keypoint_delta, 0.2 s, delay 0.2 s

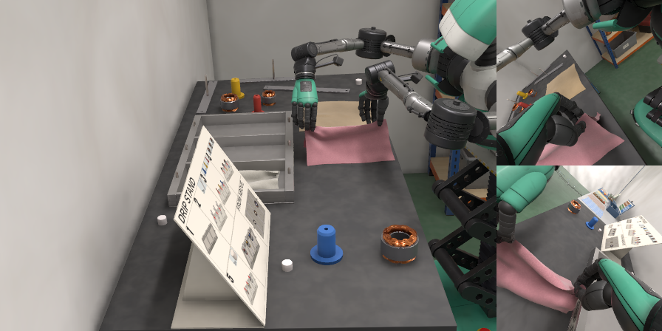R 137 739 1652, -1 100 0, -7 0 -100, 0, tips 16 50 120, 19 61 126, 3 55 124, -12 52 122, -28 54 109. L 335 737 1628, 0 100 0, -6 0 -100, 0, tips 19 -47 120, 24 -61 126, 5 -60 125, -13 -53 122, -28 -55 109. Base. Camera 845, -3 46 89, 100 7 0

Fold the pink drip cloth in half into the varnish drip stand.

R500475499501499501501499501t503519489i501478491m501493497r500500500l500500500 L500475501500499499501499499t501478488i496521491m500509496r500499500l500501500
